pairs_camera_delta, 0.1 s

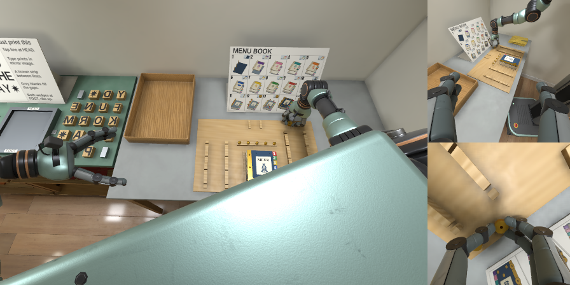R 373 -94 925, 0 44 90, -76 -58 28, 13, tips 0 -14 144, 12 18 146, -12 16 146. L -256 34 497, 80 -7 59, 37 83 -41, 126, tips 0 75 145, 12 -74 147, -12 -74 147. Base. Camera 816, 0 -44 -90

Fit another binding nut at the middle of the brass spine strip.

R: position x=-1 y=-3 z=-8 rotation rx=+0.0 ry=-0.4 rz=-0.9 grip=-13 thumb thumb_x=+0 thumb_y=+16 thumb_z=-8 index index_x=+0 index_y=-16 index_z=-6 middle middle_x=+0 middle_y=-11 middle_z=-4 | L: position x=+0 y=+0 z=+0 thumb thumb_x=+0 thumb_y=+0 thumb_z=+0 | base forward=+0 left=+0 turn_left=+0.0
